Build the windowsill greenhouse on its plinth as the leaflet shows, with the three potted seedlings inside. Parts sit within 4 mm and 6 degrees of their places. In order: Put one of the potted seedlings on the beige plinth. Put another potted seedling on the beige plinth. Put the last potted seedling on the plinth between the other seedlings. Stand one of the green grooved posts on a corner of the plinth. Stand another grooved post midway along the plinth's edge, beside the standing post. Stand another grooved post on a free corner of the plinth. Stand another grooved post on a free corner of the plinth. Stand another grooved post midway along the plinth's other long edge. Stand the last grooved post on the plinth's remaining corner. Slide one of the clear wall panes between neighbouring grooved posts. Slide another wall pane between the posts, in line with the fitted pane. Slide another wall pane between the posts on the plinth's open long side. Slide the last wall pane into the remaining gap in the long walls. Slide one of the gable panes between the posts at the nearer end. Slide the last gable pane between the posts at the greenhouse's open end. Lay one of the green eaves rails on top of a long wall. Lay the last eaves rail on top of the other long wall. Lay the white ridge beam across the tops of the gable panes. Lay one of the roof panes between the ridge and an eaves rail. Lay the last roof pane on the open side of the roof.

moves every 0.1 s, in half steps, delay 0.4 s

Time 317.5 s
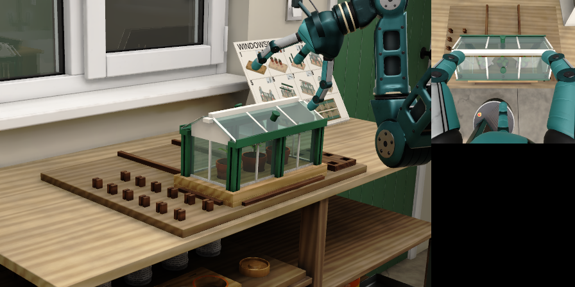C515 R539555598454577544588532536140t500422652i568539652m432539652e589578559

hold
hold
hold
hold
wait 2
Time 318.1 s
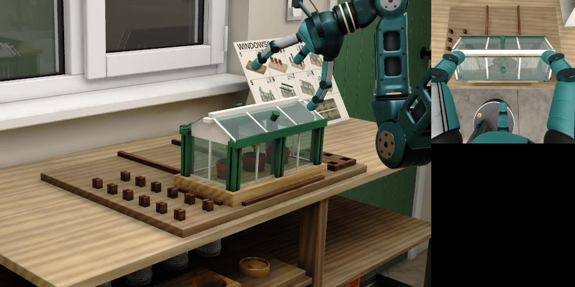C515 R539555598453576544587532536140t500422652i568539652m432539652e590578559

hold
hold
hold
hold
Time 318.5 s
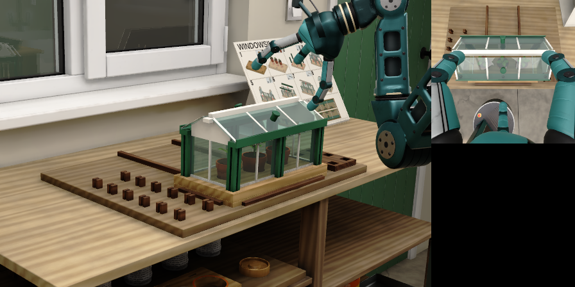C515 R539555598453576544587532536140t500422652i568539652m432539652e590578559

done
